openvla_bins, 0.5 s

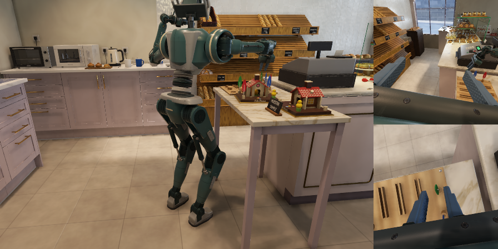R 591 -430 1837, -4 68 73, 99 -5 10, 30. L 31 -787 1828, 94 -1 35, 30 53 -79, 110. Base. Camera 1226, -1 -94 -34

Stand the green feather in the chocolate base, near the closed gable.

127 152 144 128 128 128 70 128 128 128 128 128 128 255 128 128 128
